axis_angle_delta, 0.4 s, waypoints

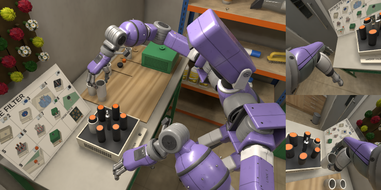R 624 -145 235, 0 0 -100, 87 50 0, 37, tips 15 20 124, 24 72 126, 6 72 125, -10 42 56. L 504 253 202, 0 0 -100, -100 0 0, 96, tips 15 12 123, 21 -106 124, 4 -106 125, -13 -107 122. Base. Camera 536 566 882, -11 -69 -72, -99 11 4

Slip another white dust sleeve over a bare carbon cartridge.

right position: 0.4 15.7 4.6; rotation: 0.23 -0.97 -0.08 0.5; gripper: 2.3; thumb: 0.1 1.7 -0.3; index: -0.1 -1.0 -0.2; middle: 0.0 -0.7 -0.2; ring: 0.0 0.0 0.1
left position: 0.0 0.0 0.0; rotation: -0.91 -0.33 0.23 0.1
base: 0.0 0.0 0.0
